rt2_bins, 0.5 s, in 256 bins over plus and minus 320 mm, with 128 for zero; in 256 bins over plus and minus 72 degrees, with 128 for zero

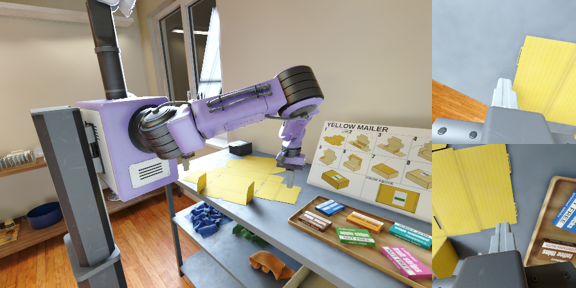R 533 -294 73, -1 1 -100, 29 -96 -1, 0. L 415 256 36, -2 5 -100, 29 -96 -5, 0. Base. Camera -155 -670 469, 63 73 -27, 74 -67 -8

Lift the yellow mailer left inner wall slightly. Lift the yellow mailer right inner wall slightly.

0 142 123 117 124 127 128 255 128 128 128 128 128 128 255 128 128 128
